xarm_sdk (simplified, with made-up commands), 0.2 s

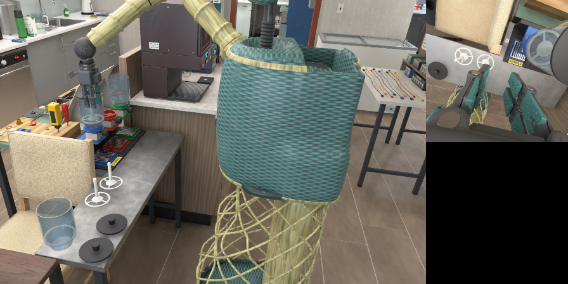R 759 -203 387, -2 -2 -100, -9 -100 2, 36. Base. Camera 126 1157 952, 6 -88 -46, -99 -10 4
arm.set_servo_cartesian([759.4, -203.0, 386.6, 178.9, 0.8, -5.4])
arm.set_gripper_position(273)
base.move(0.0, 0.0, 0.0)

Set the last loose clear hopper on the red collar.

arm.set_servo_cartesian([756.2, -142.6, 371.3, 179.3, 0.8, -5.4])
